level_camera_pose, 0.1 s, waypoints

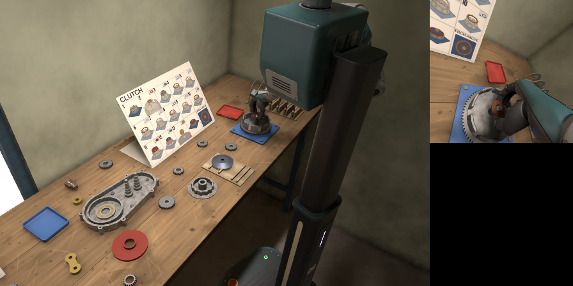R 204 778 1230, 0 100 0, -42 0 91, 32, tips 15 24 124, 24 71 125, 6 70 125, -10 42 58, -22 41 53. Base. Camera 861, 1 61 79, 100 -2 0
R551695558500600500458500591032t500500500i500500500m500500500r500500500l500500500 B500500500

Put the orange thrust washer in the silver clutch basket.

R551698558500600500457500590018t502507500i499496499m500498499r500498501l501499501 B499501500
